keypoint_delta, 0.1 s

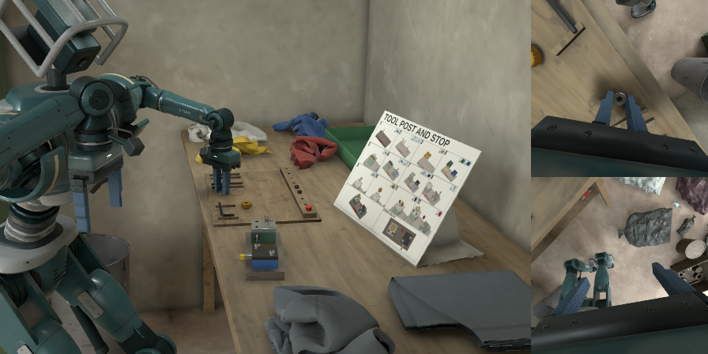R -290 460 1147, 0 100 0, -25 0 -97, 110. L -124 697 1920, 0 100 0, -74 0 67, 22. Base. Camera 1519, 0 32 95, 100 0 0

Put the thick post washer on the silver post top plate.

R500500500 L502489494518501485485501515 B500500500
